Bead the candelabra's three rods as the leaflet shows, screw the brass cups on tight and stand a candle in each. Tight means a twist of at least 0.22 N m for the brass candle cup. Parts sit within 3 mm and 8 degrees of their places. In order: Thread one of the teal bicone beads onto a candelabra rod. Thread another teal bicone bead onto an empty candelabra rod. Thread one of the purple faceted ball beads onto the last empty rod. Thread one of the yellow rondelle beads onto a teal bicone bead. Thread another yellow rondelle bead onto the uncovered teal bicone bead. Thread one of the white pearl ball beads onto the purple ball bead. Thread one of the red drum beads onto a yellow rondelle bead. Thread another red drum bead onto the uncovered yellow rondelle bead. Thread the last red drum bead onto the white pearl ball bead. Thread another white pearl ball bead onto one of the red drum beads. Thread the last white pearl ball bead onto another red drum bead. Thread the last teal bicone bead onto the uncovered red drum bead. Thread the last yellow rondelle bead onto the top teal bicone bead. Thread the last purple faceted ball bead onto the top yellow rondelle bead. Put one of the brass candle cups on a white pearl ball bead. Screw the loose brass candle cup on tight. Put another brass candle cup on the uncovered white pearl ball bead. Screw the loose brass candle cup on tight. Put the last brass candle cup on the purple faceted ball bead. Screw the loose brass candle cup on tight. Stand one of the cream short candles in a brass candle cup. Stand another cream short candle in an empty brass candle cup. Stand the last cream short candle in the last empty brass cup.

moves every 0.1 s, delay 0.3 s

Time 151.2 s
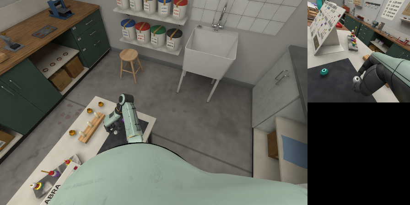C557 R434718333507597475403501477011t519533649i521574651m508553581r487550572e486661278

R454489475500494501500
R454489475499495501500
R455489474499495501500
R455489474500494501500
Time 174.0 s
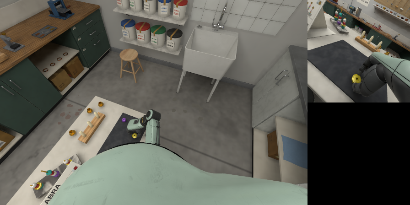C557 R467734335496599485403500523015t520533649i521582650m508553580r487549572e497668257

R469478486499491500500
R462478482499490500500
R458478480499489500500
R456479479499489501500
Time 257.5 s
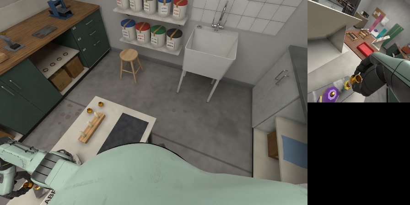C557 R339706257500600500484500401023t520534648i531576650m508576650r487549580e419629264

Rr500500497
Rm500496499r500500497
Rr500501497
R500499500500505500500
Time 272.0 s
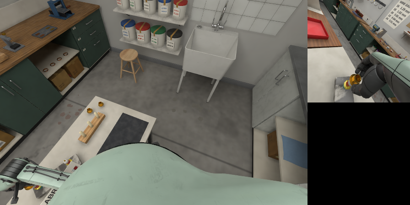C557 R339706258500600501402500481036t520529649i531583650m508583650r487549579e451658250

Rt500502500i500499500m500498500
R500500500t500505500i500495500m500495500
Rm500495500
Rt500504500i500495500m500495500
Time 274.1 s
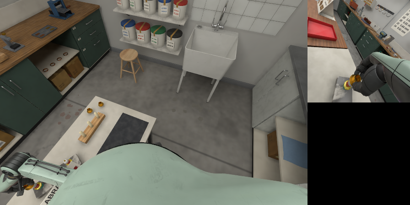C557 R339706258500600500404500473019t519536648i531575650m507573650r487550571e450657251

R501500500501525499500t504526491i498487495m500487494
R501500500500525500500t505527490i498486495
R501500500500525500500
R501499500501525500500m499486494
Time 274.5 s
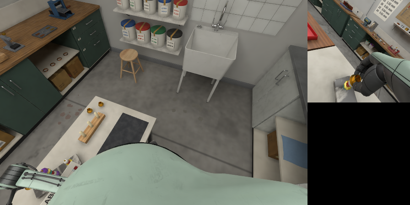C557 R339706258500600499401500511019t518536648i531575650m508574650r487551568e454660247

R501499500501523500500
R500499500500514499500
R500499501500505499500
Rt507527491
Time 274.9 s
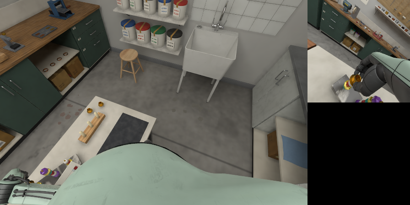C557 R339706258499600500414500551019t518536648i532574650m509574650r487551568e453659242

hold
R501499500500501500500
R501499500500506500500
R501500500500511500500t508528491
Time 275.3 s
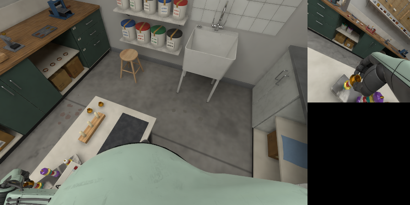C557 R339706258500600500419500558019t517536648i532574650m509574650r487551568e452659242

R501500500500513500500
R501499500500513500500
R501500500500508499500
hold
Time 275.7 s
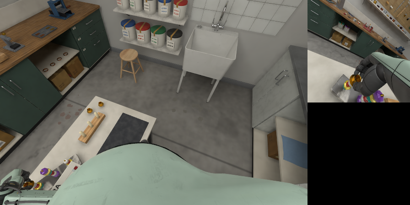C557 R339706258500600500424500565019t518536648i532574650m509574650r487551568e451658241

R501499501500501500500
hold
R500500500500501500500
R500500500500506500500t509528491
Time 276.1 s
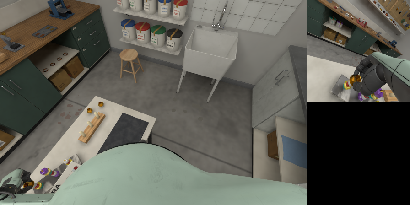C557 R339706258500600500432500573019t518536648i532574650m509574650r487551568e449657240

R501500500500512500500
R501500500500514500500
R501500500500513500500
R500500500500508499500
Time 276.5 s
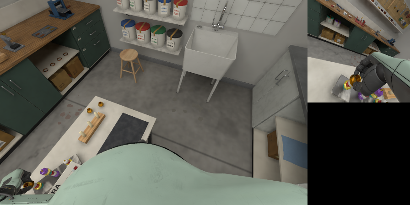C557 R339706258500600500437500578019t518536649i532574650m509574650r487551568e448657239

hold
R501500501500501500500t510528490
hold
R501500500500502500500
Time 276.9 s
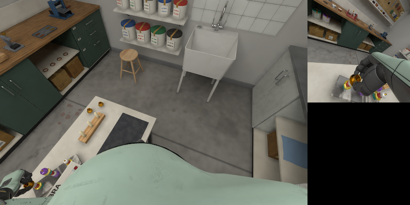C557 R339706258500600500449500586019t518536649i532574650m509574650r487551568e444655238

R500500500500506500500
R500500500500511500500
R500500500500514500500
R500500500500514500500
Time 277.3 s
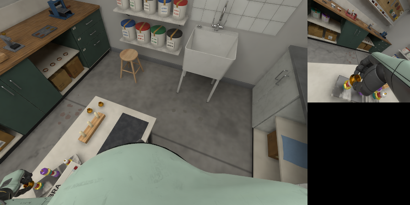C557 R339706258500600500450500587019t519536648i532575650m509574650r487551568e444655238

R500500500500509500500t511528490i496486496
hold
hold
R501500501500506499500
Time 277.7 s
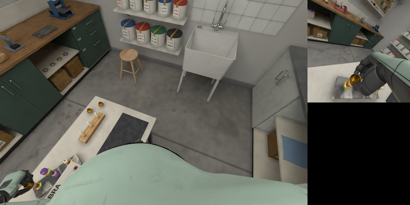C557 R339706258500600500467500594019t518536648i532574650m509574650r487551568e440652237

R501500501500512499500
R500500500500515500500t512528490i496485495
R501500500500514500500
R501500501500508499500
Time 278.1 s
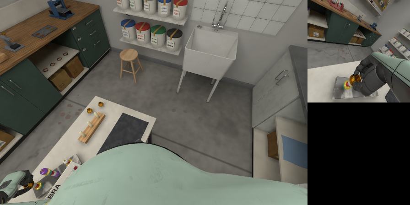C557 R339706257500600500473500596019t518536649i532575650m509574650r487551568e438651236

R500500501500503499500
hold
Rt513528490
R501500501500502500500
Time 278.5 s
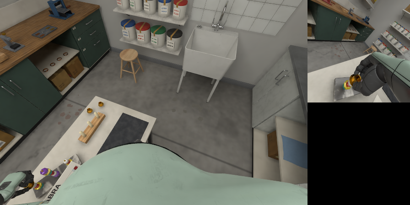C557 R339706257500600500487500599019t518536648i532575650m509574650r487551568e433647235

R501500501500505500500
R501500501500509500500
R501500500500511500500t514529489i496485494
R501500500500510500500
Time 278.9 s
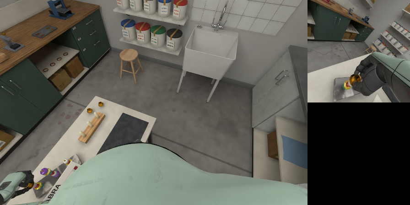C557 R339706257500600500488500599019t518536649i532575650m509574650r487551568e433647235

hold
R501500501500503499500
hold
hold
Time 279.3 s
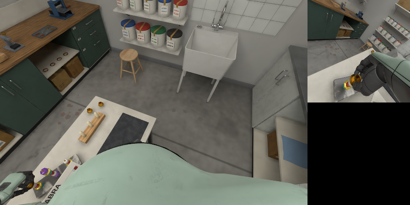C557 R339706257500600500501500600019t518536648i532575650m509574650r487551568e430644234

Rt512522493i497488496m499489496
Rt504507499i499496499m500496499
Rt500499500i500501500m500501500
hold
Rm500502500
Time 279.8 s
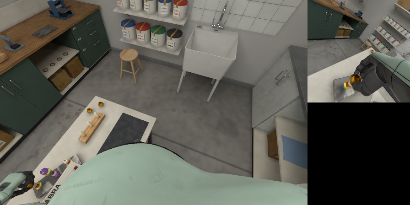C557 R339706257500600500501500600019t518536648i532575650m508573650r487551568e429643234

R499500500t501500500i500501500m500502500
Rt501498500i500503500m500503500
Rt501494500i499507500m500507500r500499503
Rt501493500m500508500r500498507
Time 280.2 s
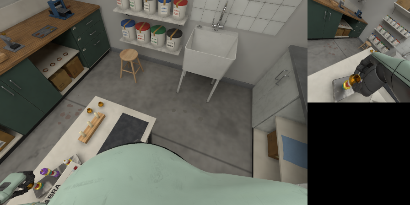C557 R339706257500600500503500600023t518534649i532577650m508575650r487551568e428643234

Rt501496500i499503500r500497508
Rt501500500r500499507
Rr500500505
Rt500501500r500500503
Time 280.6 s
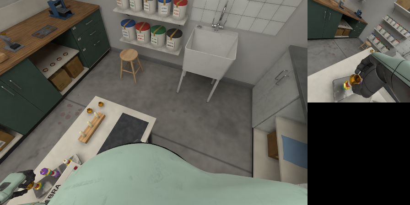C557 R339706257500600500503500600035t519529649i531583650m509581650r487550571e428642234

hold
Rr500500501
hold
hold
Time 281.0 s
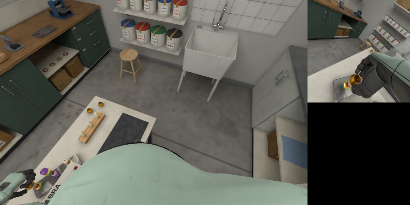C557 R339706257500600500503500600036t519528649i531584650m509584650r487548579e428642234

R500492500
R500484500t500499500i500502500m500501500
R501481501t500497500i500503500m500503500
R501481503
R503483510500498500500
R505486519500496500500
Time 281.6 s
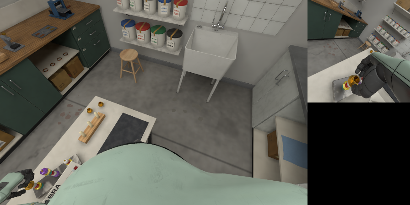C557 R339702257500600500503500600038t519528649i531585650m509585650r487549580e429643234

R508491530500494500500
R511493539500493501500
R513496545501493501500
R514498549501493501500
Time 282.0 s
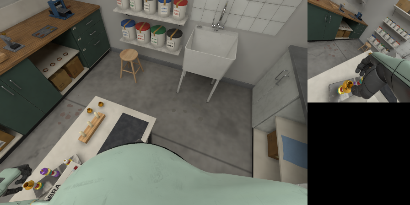C556 R340695262500600500500500600042t519525649i531586650m509587650r487549580e431645237

R515500550501494500500
R515501550501494500500
R515502550500493501500
R516502550500493501500
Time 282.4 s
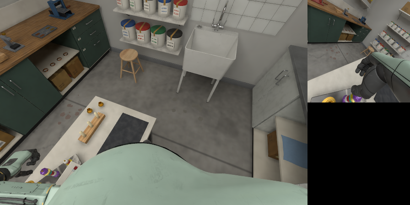C557 R346693281499600500488499599042t519525649i531586650m509587650r487549580e439651245

R517503549501493500500
R516503549501493501500
R516503549501494501500
R517504549501494500500
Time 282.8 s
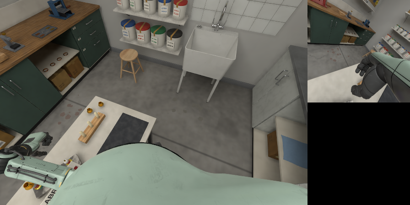C557 R353694307499600500477500597042t519525649i531586650m509587650r487549580e447655256

R517505549500493500500
R517504549500492501500
R517504549501493501500
R518505549501493500500
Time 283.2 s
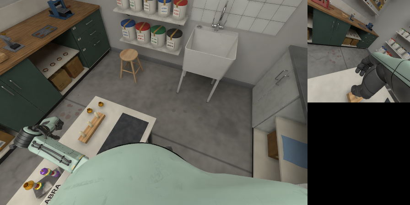C557 R360695326499600500468499595042t519525649i531586650m509587650r487549580e451656262

R518505549501492500500
R517505548500492500500
R518506548500492500500
R518506547501491500500
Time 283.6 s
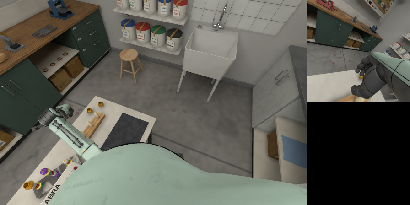C557 R368698351499600500455499589042t519525649i531586650m509587650r487549580e454653275

R517506541501491500500
R514505535500492500500
R511505529500493500500
R509504522501494500500
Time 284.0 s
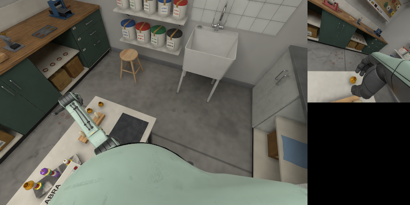C557 R375700369500600500445500583042t519525649i531586650m509587650r487549580e455649284

R506504514501496500500
R503503508500498500500
R501502503
hold
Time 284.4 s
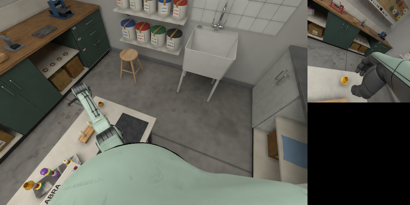C557 R381703383500600500435500576042t519525649i531586650m509587650r487549580e456644294

hold
hold
R500502500
R500508500e500509500
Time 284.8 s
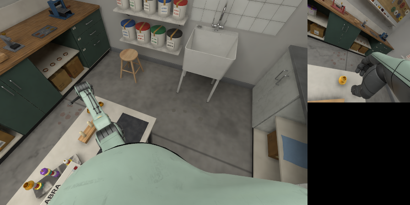C557 R382704385500600500434500575042t519525649i531586650m509587650r487549580e456642296

R500516500e501519499
R500523500e501523499
R500526500e500522500
R500526500e500521500
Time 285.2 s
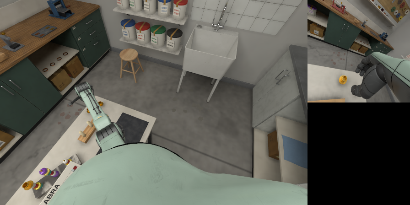C556 R381704385500600500434500575042t519525649i531586650m509587650r487549580e456641296

R500522500e500521500
R500518500e500521500
R500513500e501521499
R500506500
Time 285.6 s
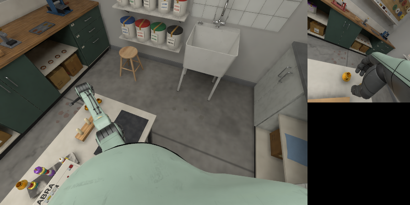C557 R382706385500600500434501575042t519525649i531586650m509587650r487549580e456641296

hold
hold
hold
hold
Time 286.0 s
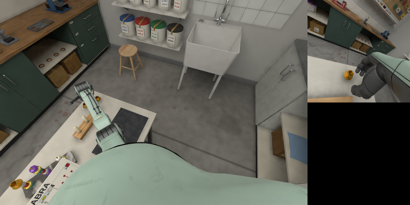C557 R382703385500600500434500575042t519525649i531586650m509587650r487549580e456642296

R493502501
R485504502
R481509503
R481514502
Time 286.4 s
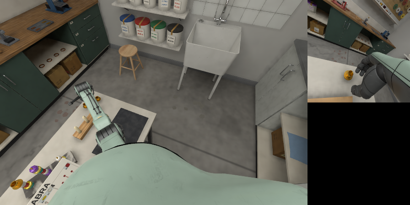C557 R380704385500600500434500575042t519525649i531586650m509587650r487549580e455641297

R489518501
R497519500
R500516500
R500510500501499501500
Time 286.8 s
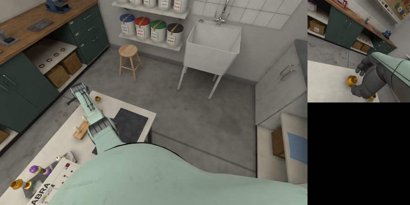C557 R373709386500600499434501575042t519525649i531586650m509587650r487549580e450636300

R500505500
R501502500500500500500
R500500500
Rt500503500i500498500m500498500
